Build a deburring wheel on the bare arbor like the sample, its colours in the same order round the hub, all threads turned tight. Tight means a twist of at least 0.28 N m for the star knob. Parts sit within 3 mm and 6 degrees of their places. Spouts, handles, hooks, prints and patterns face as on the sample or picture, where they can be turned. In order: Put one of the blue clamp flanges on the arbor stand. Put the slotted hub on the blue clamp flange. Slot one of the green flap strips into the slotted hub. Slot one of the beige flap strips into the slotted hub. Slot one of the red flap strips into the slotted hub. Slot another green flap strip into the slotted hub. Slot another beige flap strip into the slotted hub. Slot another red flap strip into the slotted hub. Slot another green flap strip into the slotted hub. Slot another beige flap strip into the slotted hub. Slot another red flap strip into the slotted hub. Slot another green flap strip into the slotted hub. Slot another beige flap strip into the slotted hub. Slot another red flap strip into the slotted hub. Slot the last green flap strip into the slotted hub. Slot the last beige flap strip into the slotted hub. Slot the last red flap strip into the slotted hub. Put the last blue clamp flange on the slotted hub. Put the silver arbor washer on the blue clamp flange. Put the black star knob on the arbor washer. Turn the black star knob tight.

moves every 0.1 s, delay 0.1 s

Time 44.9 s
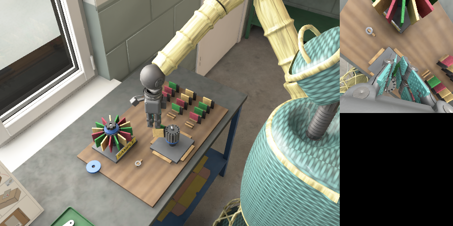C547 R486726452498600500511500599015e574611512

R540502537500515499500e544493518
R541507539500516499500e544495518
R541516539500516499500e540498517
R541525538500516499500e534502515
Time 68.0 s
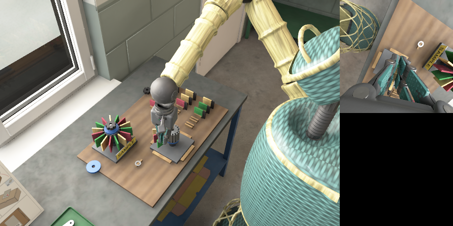C547 R495721428499600501407499538006e566618514

R500505498
R500506499
R500506500
R500506500500500499500e496505503
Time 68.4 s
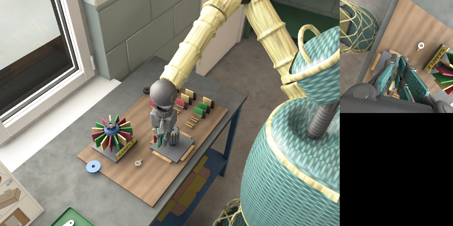C547 R495724427499600500407499538006e565619514

R500505500
R500503500500500500500
hold
hold
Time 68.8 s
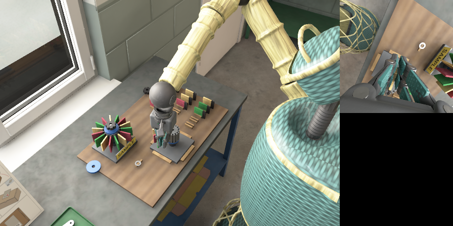C547 R495726427500600500407500538006e563620514

hold
R500505500
R500511500
R500517499
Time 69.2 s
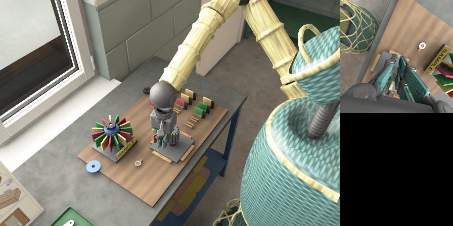C547 R495726427500600500407499538006e563620514

R500520499
R500518500e492508501
R500514500
R500508500
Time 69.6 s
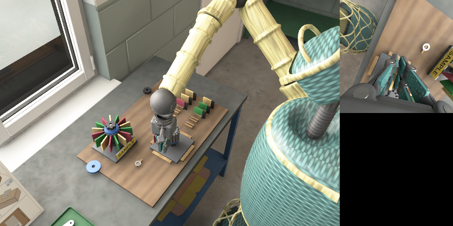C547 R495734427500600500407500538006e560623514

R500504499500500500510
R500501499500500500505
hold
hold
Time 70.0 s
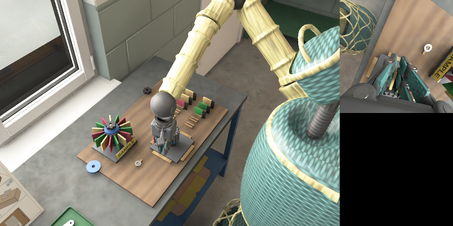C547 R495737427500600500407500538011e559624514

hold
hold
R500493500
R500485500
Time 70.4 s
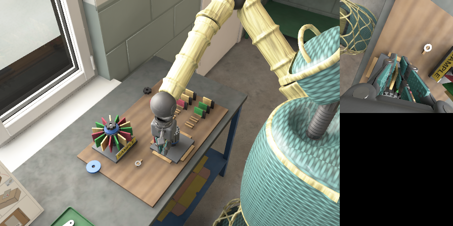C547 R495736427500600500407500538011e559624514

R500471501e513491503
R500462504500502500500e519488505
R502467514500509500500e524487507
R505480526500517500500e528489511
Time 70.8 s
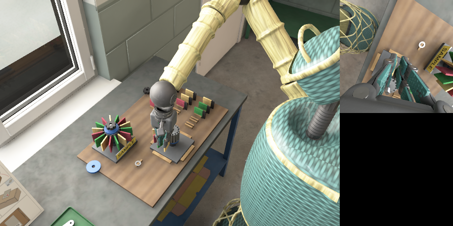C547 R495723428499600500408499540011e564620515

R506491542500526499500e534491516
R508497552500532499504e538493517
R509500556500536500500e540493517
R509501556500536500500e539494515
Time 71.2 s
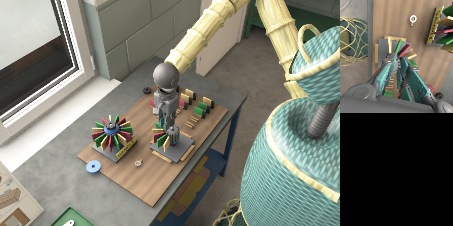C547 R498720447500600500432500573015e578616521

R508505557500536499500e535496513
R508512557501536499500e530498511
R508520557501536499500e524501511
R509527557501536499500e519503510
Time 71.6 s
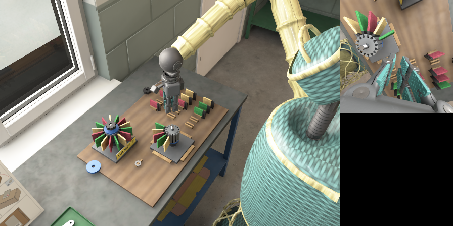C547 R501723472500600499479501598015e594615528

R509533557501537500500e515505510
R509534556501536500500e512506509
R508529554501534499500e510505507
R507523547501530499500e508504505
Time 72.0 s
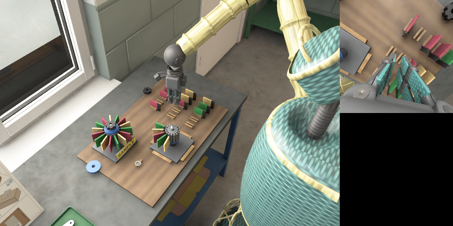C547 R505737496500600499532501595015e601617533

R504514532501520500500e505502503
R502507517501511500500e502500501
R500502507
R500500502501501500500
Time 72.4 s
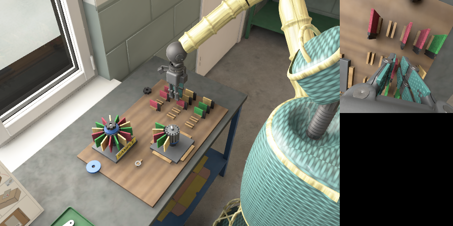C547 R507742508500600499556501583015e604619535

hold
R500500499
hold
hold
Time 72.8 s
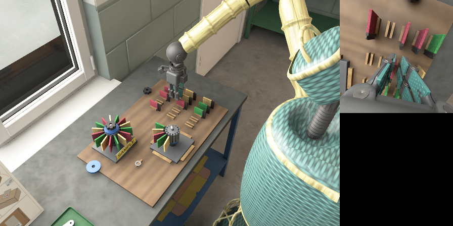C547 R507742509500600500556500583015e604619535

hold
R499499499
hold
hold
hold
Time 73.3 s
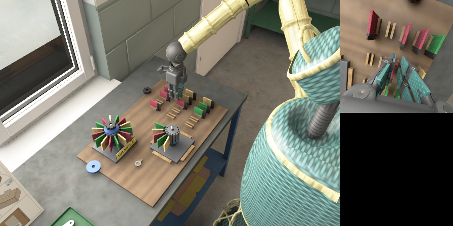C547 R506742508500600500556500583015e604618535

R500504500501501500500
R501508500
R501515499
R500520500501500501500e491507503
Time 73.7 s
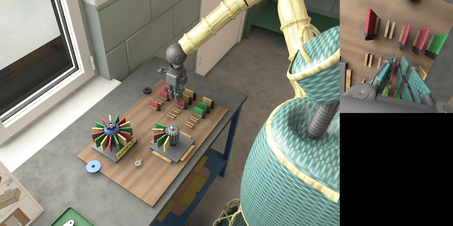C547 R507744508500600501556499583015e603618534

R500518500e492507503
R500511500500500500500e495504502
R500504499
hold
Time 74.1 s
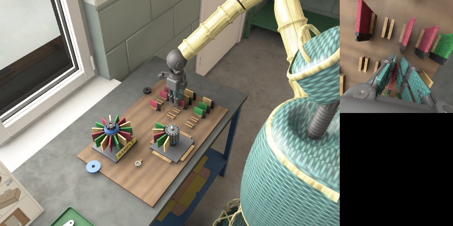C547 R507751509499600501556499583015e599621535

hold
R500500500500500500485
hold
hold
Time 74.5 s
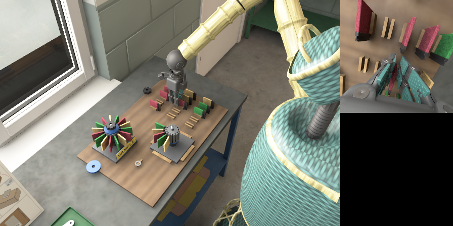C547 R506751508499600501556499583007e599621535

hold
hold
hold
R500493499
R500484499
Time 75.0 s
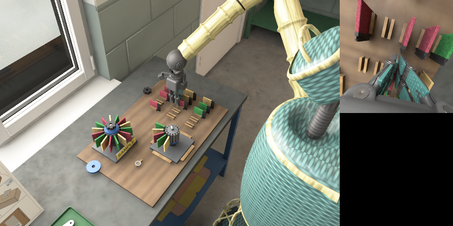C547 R507751508499600501556499583006e599621535

R500470494500496500500
R499458487500490500500e519489496
R499451471500478500500e516490496
R498450457500466500500e510491495
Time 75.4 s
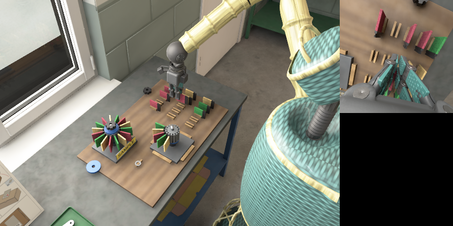C547 R506737504499600501547499588006e605617533

R497451446500459499500e502491493
R497455442500456499500e495494493
R497469441500454499500e486499495
R497483441499453499500e477503496
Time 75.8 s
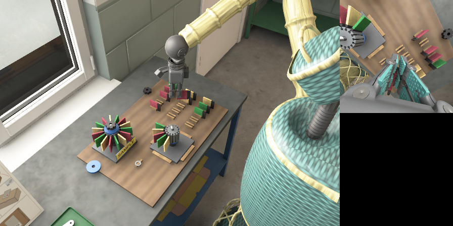C547 R506717482499600502488498599006e606613530

R496494441499454499500e470506496
R497498440499454500500e466507494
R497501440499454500500e463508493
R497501441499454500500e460509491
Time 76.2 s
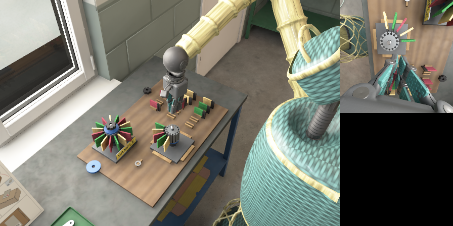C547 R505714456499600502428498570006e595614527

R497501441500454500500e458510488
R497502444500457500500e458511486
R498507455499466499500e463512488
R498512469499476499500e472511492
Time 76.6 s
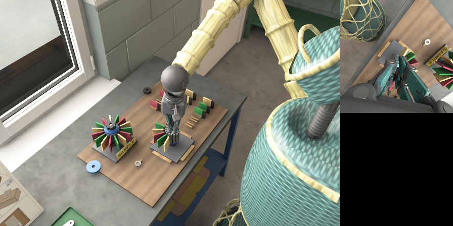C547 R504714433499600502401499513006e577617522

R499513484499487500500e483509497
R500511494
R500507499
R500505500
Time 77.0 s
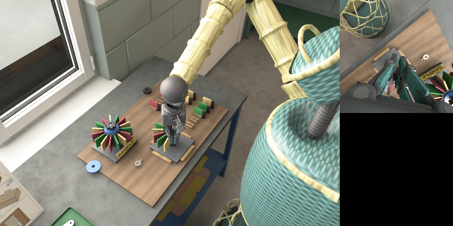C547 R504719427499600501400499497006e569620519

R500503500
hold
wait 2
R500501499
R500503498
